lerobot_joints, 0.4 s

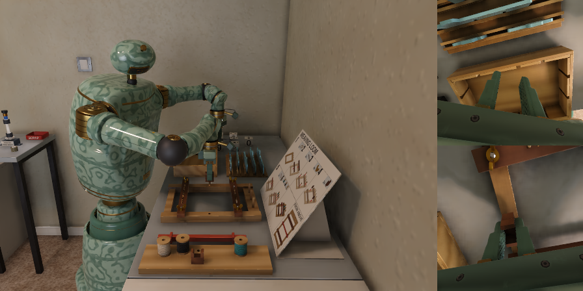R joints 94 14 -88 105 117 -112 109, 442 -2 69, 0 0 -100, 31 -95 1, 17. L joints 99 66 -82 134 129 -115 -85, 396 262 127, 0 0 -100, -19 -98 0, 30. Torso joints 208. Base. Camera 797 -1134 602, -26 91 -32, 96 27 1
{"right_j1.pos": 94.5, "right_j2.pos": 14.0, "right_j3.pos": -88.2, "right_j4.pos": 104.7, "right_j5.pos": 117.2, "right_j6.pos": -112.5, "right_j7.pos": 109.4, "right_grip.pos": 16, "left_j1.pos": 99.1, "left_j2.pos": 66.4, "left_j3.pos": -81.7, "left_j4.pos": 134.1, "left_j5.pos": 129.4, "left_j6.pos": -115.4, "left_j7.pos": -84.7, "left_grip.pos": 27, "t1.pos": 208.0, "forward.pos": 0.0, "left.pos": 0.0, "turn_left.pos": 0.0}

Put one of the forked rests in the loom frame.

{"right_j1.pos": 93.7, "right_j2.pos": 14.0, "right_j3.pos": -88.5, "right_j4.pos": 104.6, "right_j5.pos": 116.1, "right_j6.pos": -112.1, "right_j7.pos": 109.1, "right_grip.pos": 0, "left_j1.pos": 99.1, "left_j2.pos": 66.4, "left_j3.pos": -81.7, "left_j4.pos": 134.1, "left_j5.pos": 129.4, "left_j6.pos": -115.4, "left_j7.pos": -84.8, "left_grip.pos": 27, "t1.pos": 208.0, "forward.pos": 0.0, "left.pos": -0.1, "turn_left.pos": 0.0}
